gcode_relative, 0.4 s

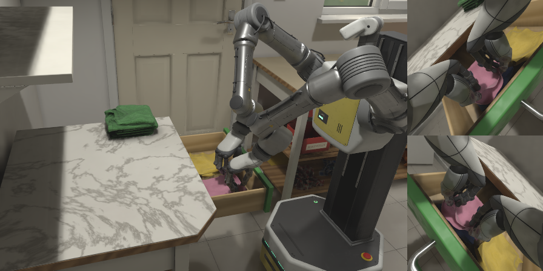R 555 33 723, -7 0 -100, 94 34 -7, 5, tips 17 40 134, 24 61 135, 6 61 135, -11 61 132. L 558 120 724, -6 -1 -100, -94 34 6, 4, tips 17 -41 134, 24 -62 135, 6 -60 135, -11 -60 131. Base. Camera 1023 995 1457, -31 -82 -49, -94 32 5

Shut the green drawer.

T1 G91 G1 X-3.6 Y-2.9 Z20.7 A0.2 B0.3 C0.0 S11.2
T1 M100 (thumb) -0.5 -2.9 0.0
T1 M100 (index) -0.4 3.0 0.7
T1 M100 (middle) 0.0 3.5 -0.1
T1 M100 (ring) 0.0 3.4 0.0
T2 G91 G1 X-4.9 Y0.8 Z20.5 A0.4 B0.9 C-0.5 S11.7
T2 M100 (thumb) -0.6 4.0 -0.2
T2 M100 (index) 0.4 -3.3 -0.2
T2 M100 (middle) 0.2 -4.7 -0.3
T2 M100 (ring) 0.0 -4.2 0.0
